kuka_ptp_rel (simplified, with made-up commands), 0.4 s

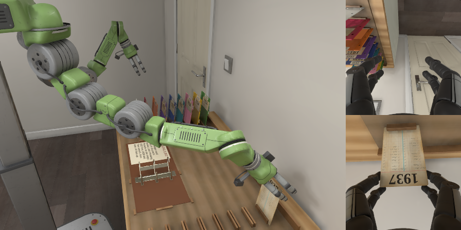R joints 56 38 27 27 47 -65 -115, 574 -743 149, 67 -26 -70, 37 93 0, 84, tips 18 -50 146, 18 50 147, -18 50 147, -18 -50 147. L joints 8 10 50 81 118 165 -5, 590 218 288, 39 -15 -91, 35 94 0, 94, tips 18 55 147, 18 -55 147, -18 -55 147, -18 54 147. Torso joints 794. Base. Camera -48 -1060 719, 50 73 -46, 82 -57 -1

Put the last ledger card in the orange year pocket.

R: GRIP(74.1)
R: SET_thumb({thumb_x 0.0, thumb_y -0.2, thumb_z 1.0})
R: SET_index({index_x 0.0, index_y -2.9, index_z 0.0})
R: SET_middle({middle_x 0.0, middle_y -2.4, middle_z 0.0})
R: SET_ring({ring_x 0.0, ring_y 2.4, ring_z 0.0})
L: GRIP(94.1)
